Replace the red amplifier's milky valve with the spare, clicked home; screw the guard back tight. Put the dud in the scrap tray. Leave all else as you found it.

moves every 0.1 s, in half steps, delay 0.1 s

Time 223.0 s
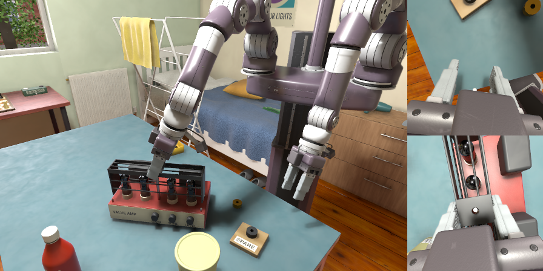C527 R466603395462592505513500599051e516502435 L565619393472593477477517596051e597499419

R504506502
R504506502
R502506501
R502508501
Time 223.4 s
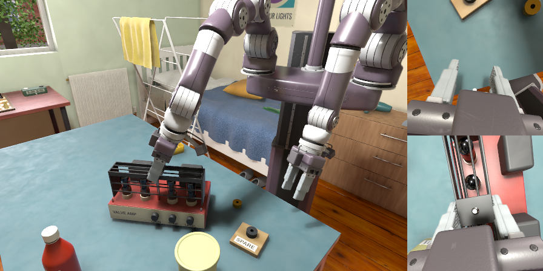C527 R466605395462592505513500599051e516503435 L565619393472593477477517596051e597499419

R502508501
R504508502
R503506503
R503506503
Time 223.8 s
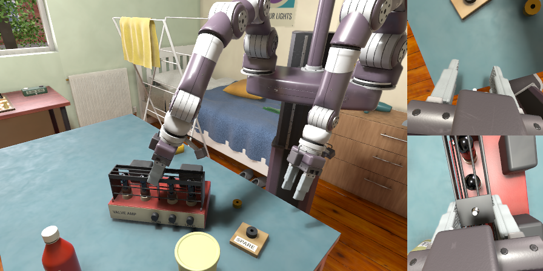C527 R466607395462592505513500599051e515505435 L565619393472593477477517596051e597499419

hold
R504500502
hold
hold
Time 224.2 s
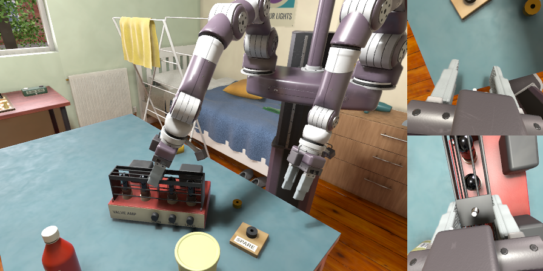C527 R466608395462592505513500599051e515506434 L565619393472593477477517596051e597499419

R503498503500500500520
hold
R502498501
hold
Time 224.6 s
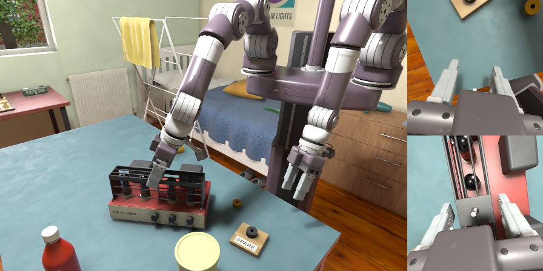C527 R466608395462592505512500599071e516506434 L565619393472593477477517596051e597499419

hold
hold
R506494502
R515468500
R527444498503492499500
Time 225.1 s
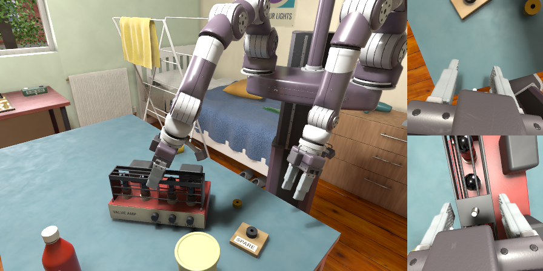C527 R466608395462592505513500599071e516506434 L565619393472593477477517596051e597499419

R535438500513468495500
R536450502524440491500
R532470503529424488500
R524486504529418488500
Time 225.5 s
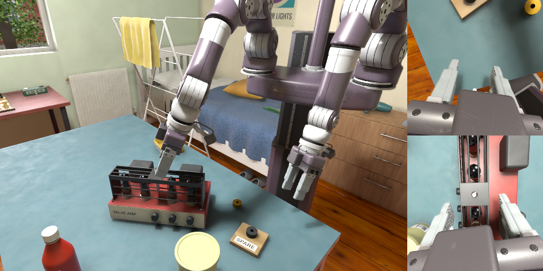C527 R472597394464593504491492599071e519496436 L565619393472593477477517596051e597499419

R520496504529418488500
R520500504527418488500
R522502505526416489500
R524500504524416491479
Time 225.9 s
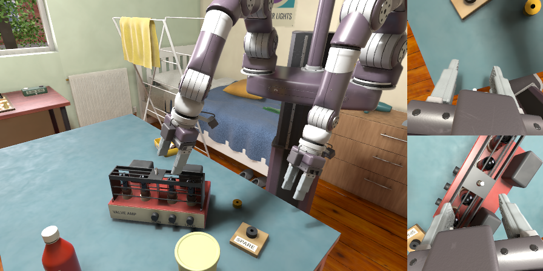C527 R476596395470595503436477574071e519492436 L565619393472593477477517596051e597499419

R529500504524416491500
R531500504522416490500
R533502505519414491500
R535502504519414491500
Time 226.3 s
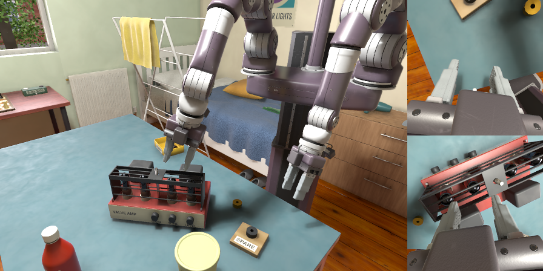C527 R482597396475597502405475519050e520490436 L565619393472593477477517596051e597499419

R539504506518414493500
R543504505517414492500
R546504504515414491500
R550504506515414491500
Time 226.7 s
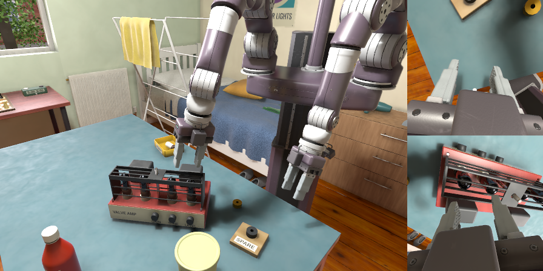C527 R489598396480598501411482458050e522487435 L565619393472593477477517596051e597499419

R551508507514414493500
R551510507511414494500
R551516507509412493500
R553522509509412493500
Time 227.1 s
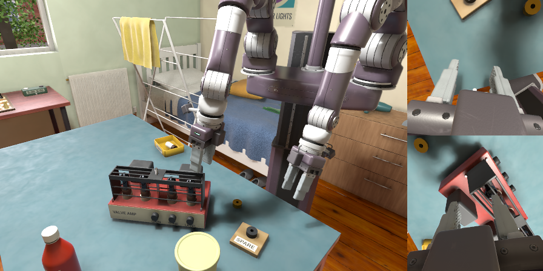C527 R499600397486599500452493412050e525485434 L565619393472593477477517596051e597499419

R554530512509412493500
R555536515509414493500
R556546515507414494500
R558554518505412493500
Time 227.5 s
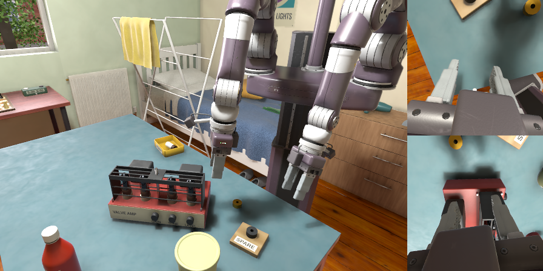C527 R510606399491600499513500401050e528487432 L565619393472593477477517596051e597499419

R560562521505412493500
R560568523505414493500
R554576521503422493500
R545578517501434494500
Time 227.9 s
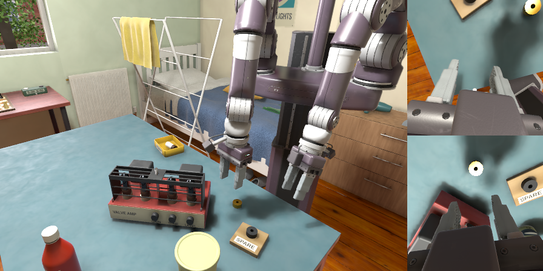C527 R522618403497600500569502428050e531495427 L565619393472593477477517596051e597499419

R528566512500458496500
R512548507499482497500
R504526502498496499500
hold
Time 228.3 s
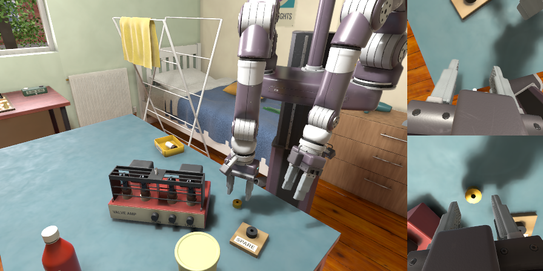C527 R528632406500600500589500454050e533507422 L565619393472593477477517596051e597499419

hold
hold
R501498503
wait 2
R500500500
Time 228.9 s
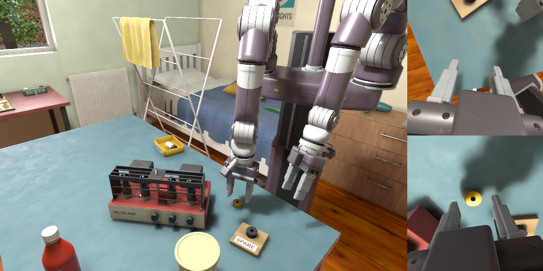C527 R528634406500600500589500454050e533508422 L565619393472593477477517596051e597499419

hold
hold
hold
R499520506
R498542510502502501497
